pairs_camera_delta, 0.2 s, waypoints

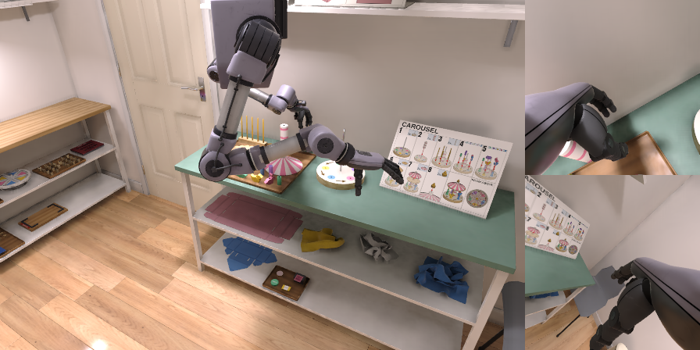R 337 29 1039, 39 84 37, 92 -38 -11, 96, tips 15 -12 123, 26 105 124, 5 106 125, -16 106 122, -40 102 103. L 212 -240 1754, 20 88 42, -53 46 -71, 57, tips 15 -11 124, 24 -83 125, 5 -83 125, -11 -40 66, -27 -37 60. Base. Camera 885, -4 -85 -52

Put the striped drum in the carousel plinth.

R: position x=+0 y=+0 z=+0 thumb thumb_x=+0 thumb_y=+0 thumb_z=+0 index index_x=+0 index_y=+0 index_z=+0 middle middle_x=+0 middle_y=+0 middle_z=+0 ring ring_x=+0 ring_y=+0 ring_z=+0 | L: position x=-9 y=-7 z=+5 rotation rx=-0.6 ry=-3.7 rz=-3.5 grip=-1 thumb thumb_x=+0 thumb_y=+0 thumb_z=+0 index index_x=+0 index_y=+0 index_z=+0 middle middle_x=+0 middle_y=+0 middle_z=+0 ring ring_x=+0 ring_y=+0 ring_z=+0 little little_x=+0 little_y=+0 little_z=+1 | base forward=+0 left=+0 turn_left=+0.0
